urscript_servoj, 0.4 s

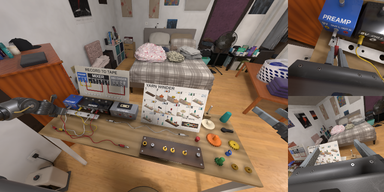R joints -33 58 51 144 -31 -19 -84, 450 -418 1148, 96 26 -7, 24 -95 -18, 110. L joints 54 79 -74 83 -37 -19 -94, 534 685 850, 52 25 -82, 8 -97 -24, 13. Torso joints 735. Base. Camera 139 12 1439, 74 11 -66, 15 -99 0
servoj([-0.5720, 1.0096, 0.8853, 2.5189, -0.5492, -0.3296, -1.4656]) # right
rq_move(0) # right
servoj([0.9480, 1.3712, -1.2896, 1.4475, -0.6498, -0.3385, -1.6328]) # left
rq_move(226) # left
set_torso([0.735])
set_base([0.000, 0.000, 0.0000])

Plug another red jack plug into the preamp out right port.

servoj([-0.5736, 1.0111, 0.8899, 2.5201, -0.5508, -0.3292, -1.4616]) # right
servoj([0.9990, 1.3110, -1.3918, 1.3598, -0.5751, -0.2674, -1.7893]) # left
rq_move(255) # left
set_torso([0.734])
set_base([0.000, 0.000, -0.0006])
